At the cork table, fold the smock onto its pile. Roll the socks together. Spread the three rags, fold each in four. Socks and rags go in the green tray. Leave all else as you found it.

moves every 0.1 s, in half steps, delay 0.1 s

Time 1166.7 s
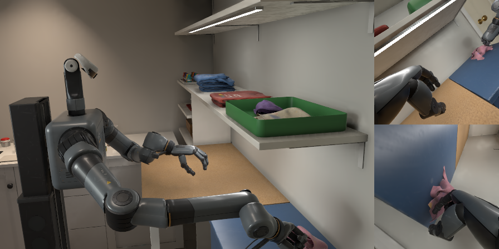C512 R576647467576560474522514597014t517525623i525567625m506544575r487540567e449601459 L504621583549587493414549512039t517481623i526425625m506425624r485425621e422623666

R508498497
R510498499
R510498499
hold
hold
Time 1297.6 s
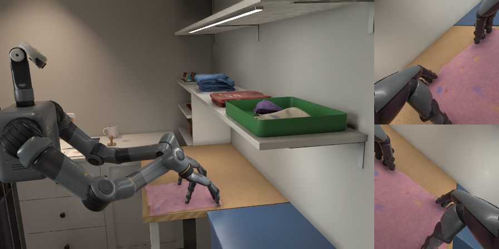C512 R507652577501600500599499512096t517487622i529605624m506608624r482607621e422611507 L499651627502600500401502487096t516513622i529394623m506393624r482394621e387618641

Lm500496500
Rm500502500
Lm500496500
hold
hold
Rm500501500
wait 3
Rm500501500
hold
hold
R502506502m500501500
R502506502500502502500m500500499 L506506506500502502500
R502506506m500499500 L507506509
R502506506500504502500m500499500 L507506511500504504500
R499506508500504502500m500500501 L507508511
R499506510500502502500 L507508511500502502500
R499506510500502502500 L507508511498502502500
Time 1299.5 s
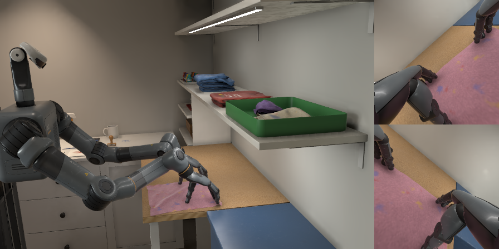C512 R507652578501600500600499509096t517487622i529605624m506608624r482607621e422611508 L500651628501600501400501490096t516513622i529394623m506393625r482394621e388617642

R499506510500504502500m500499501 L507506511498504502500m500497499
R499506510 L507506511
R497506510500502502500 L507508511500502502500
R497506510m500498501 L507506511500504502500
R499506508500500504500 Lm500497500
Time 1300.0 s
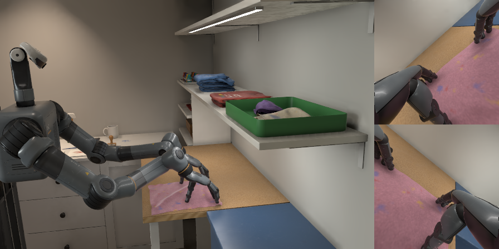C512 R507652579502600500600498505096t517487622i529605624m506609624r482607621e421610510 L502651629502600500400502494096t516513622i529394623m506393624r482394621e389616642

R500506506
Rm500497501
hold
Rm500496501
Lm500498500
Rm500495500
hold
L502506506
hold
Rm500495501
hold
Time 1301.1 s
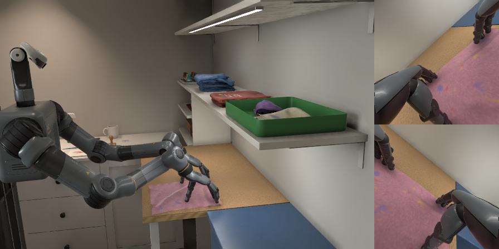C512 R507652580501600500600499505096t517487622i529605624m506608624r482607621e422610511 L502651630502600500400502495096t516513622i529394623m506392624r482394621e389616643

hold
Rm500495502
hold
Lm500499500
hold
hold
Rm500495501
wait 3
Rm500494501
hold
hold
Lm500499501
hold
hold
Ri500499500 Lt501498501i500501500m500499500
R498502504t500505502i499494501m500492500r501494500 L502502504t500487502i499506501m500506499r500505500
R498494504t500511502i499489501m500488500r501488500 L502496504500498504500t500481502i499511501m500512499r501511500
R498484502t500512501i499490499m500488500r501489500 L500484504i499510500r501511500
R498474500t500511501m500488500r501489500 L498474502t500489500i499508499m500512500r501510499
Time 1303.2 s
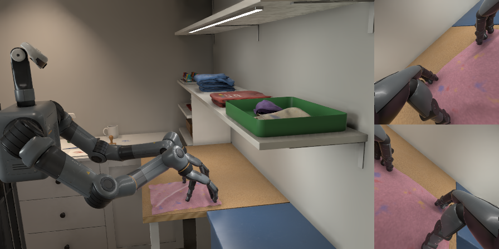C512 R507651580500600500600500505087t517493623i528594626m506598625r483598621e422610511 L502650631501600500400501494079t517498624i528404626m506401624r483402621e389616643

R496466498t500507500i499494499m500488500r501489500 L496464500t500489500i499508499m500513500r501511500
R494462498i499491500m500488500r501489500 L496460500t500494500i499510500m500512501r501511500
R492460497t500503498i499488500m500489500r501489500 L494462500t500493500i499511500m500512500r501512500
R490462493t500508499i500495500m500495500r500495500 L490462501500498500500i500501500m500499500r500505500
R489464487500498500500t500511500i500496500m500496500r500495500 L484464503t501485498i500504500m500501499r500503500
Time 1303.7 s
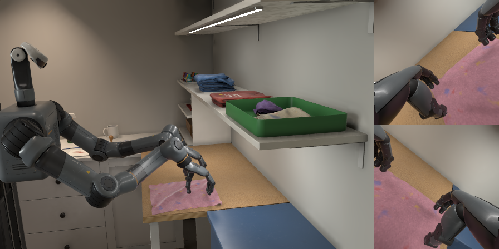C512 R505642580500600500600500506060t517504624i527580625m506581625r484582621e423609510 L501641631500600500400500494051t517486624i527419625m506419625r484418621e390614644

R485466483500496500500t500505500i500496500 L478466503500496500500t500499500i500503500m500503500r500503500
R481470481500496502500t501515499i499488499m500493499 L476470504500496502500t500495499i499507499
R479474479500496502500t500503500i500499500m500499500 L474472506500496502500t500506501i500501500m500501501r500502500
R480476477500496500500t500507500i500498500m500499500 L474474506500496502500t500504500i500501500m500501500
R478480474500494500500t499497500i501506500m500503500 L472478506500494502500i500499500m500501500
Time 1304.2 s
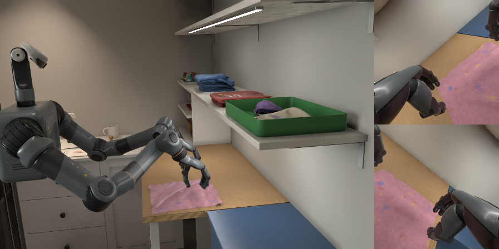C512 R501633575500600501600500509041t517518623i526574625m506576624r485579621e422610505 L494632632500600500400500491043t517481623i526422625m506420625r485422621e387615647

R476482472500494502500 L469482508500494502500
R476482472500494502500e494502468 L469482508500496502500
R480486477 L472486506500496502500
R483490479500496502500 L476490504500496502500
R487494485 L484492503500496500500
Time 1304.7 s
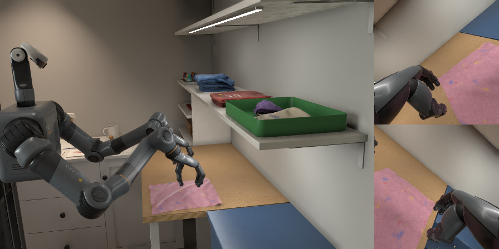C512 R495629568500600501599500514046t517516623i526578624m506578624r485579621e420611496 L486627634499600500401499486046t517484623i526422624m506422625r485422621e383617649

R493496489498498500500 L488496503
R496498496 L494498502
R498500498
hold
hold
hold
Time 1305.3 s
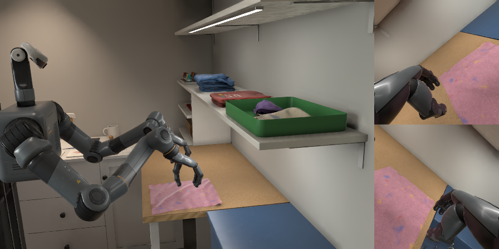C512 R493628566499600500599501515046t517516623i526578624m506578624r485579621e419612494 L484626634499600500401499485046t517484623i526422624m506422625r485422621e381617650

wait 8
R500504502 L500506498
R500512504 L498512496
R500520504 L496520494
R498524506 L497524492
R497532508502500500500 L497532492
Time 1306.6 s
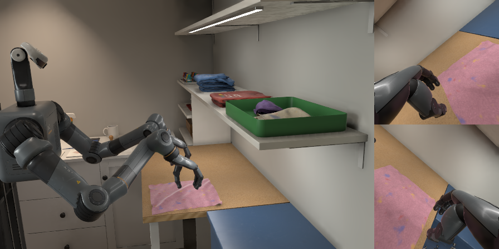C512 R493631566499600500599501515046t517516623i526578624m506578624r485579621e418613494 L484629633499600500401499485046t517484623i526422624m506422625r485422621e380618649

R499538508 L497538490502502498500
R500540506 L497542492
R500540504 L498542496
R498540502 L498542496
R500540500500500498500 L498542498
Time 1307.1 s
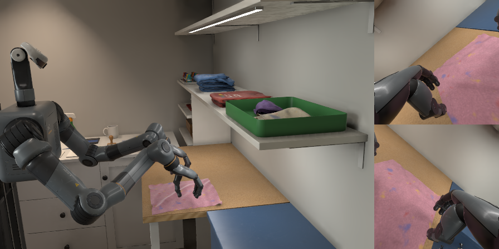C512 R493642568499600500599501515046t517516623i526578624m506578624r485579621e415615495 L483640631500600501401500485046t517484623i526422624m506422625r485422621e377621648

R500536500 L500536500
R498530500 L500530500
R498520500 L498522500
R500514500 L498514500
R500508500 L500508500
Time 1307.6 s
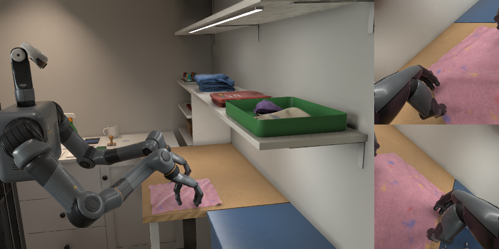C512 R493650568500600500599500515046t517516623i526578624m506578624r485579621e413618494 L483649631500600500401500485046t517484623i526422624m506422625r485422621e374623646

hold
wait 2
R500500500
R500502500 L500502500
R500504500 L500506500
R500506500 L498506500
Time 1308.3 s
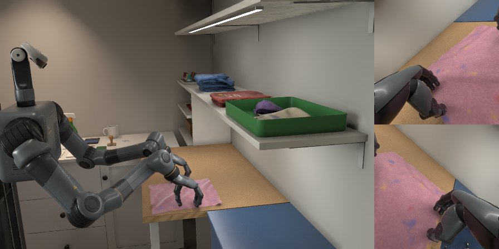C512 R493650568500600501599500515046t517516623i526578624m506578624r485579621e413618494 L483649631500600500401500485046t517484623i526422624m506422625r485422621e374623646

R500506500 L498506500
R500504500 L500506500
R500504500
hold
hold
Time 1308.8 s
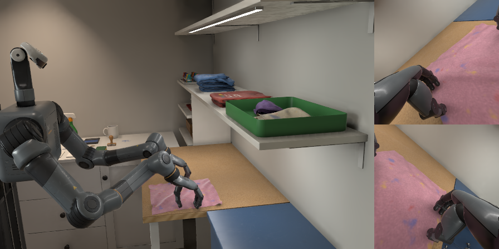C512 R493652568500600501599500515046t517516623i526578624m506578624r485579621e412618495 L483651631500600501401500485046t517484623i526422624m506422625r485422621e373624646

hold
R500502500 L500504500
R500504500 L500506500i500500501
Rm500500501
R500506500
L500508500
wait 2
L500508500500500500500i500499500
R500508500500500500500 L500508500500500498500
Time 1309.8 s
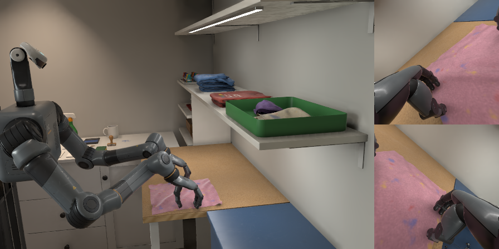C512 R493652568501600501599499515046t517516623i526578624m506578625r485579621e412618495 L483651631501600501401501485045t517484623i526423625m506422625r485422621e373624646

Rt500500501 L500508500500500498500
Rm500500501
L500508500500500500500
R500508500 Lt500501501
Rt501499500 Li500499499
R500508500m500499500
Lt501502500i500500499
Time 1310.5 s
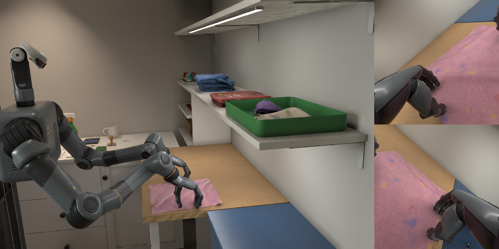C512 R493652568501600501599499515046t517516624i526578624m506578625r485579621e412618494 L483651631503600500401503485045t516484624i526422625m506422625r485422621e372624646

Li500501500
hold
Rm500500499
Rt501499499 L500506500500500502500
hold
R500506500 Lt502503501
L500508500
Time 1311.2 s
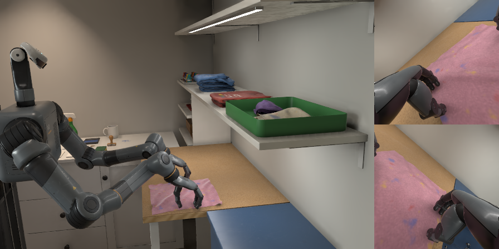C512 R493652568501600500599499515046t517516623i526578624m506578624r485579621e412618494 L483651631502600501401502485045t516484624i526423624m506422625r485422621e373624646

hold
Rt500499501m500500501
Ri500499501
Lt502503500
hold
L500508500
Ri500500499
L500508500500500502500
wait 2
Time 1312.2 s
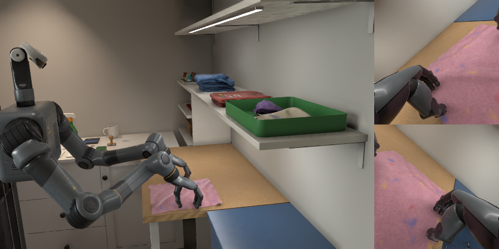C512 R493652568501600501599499515046t517516624i526578624m506578625r485579621e412618494 L483651631501600501401501486046t517485624i526423624m506422624r485422621e373624646

hold
Li500499501
Rt501498500
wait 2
Lt500502500
hold
R500508500t500498500 Li500498500m500499500
Lt500501500
hold
Lt499501500
Rm500501500 Li500498500
hold
Rt500498501
hold
Li500498500
Rt500504500i500496500m500495500r500495500 Lt499495500i500505500m500505500r500505500
R500506500
Rt500505499i500496500m500495500r500494500 Lr500505500
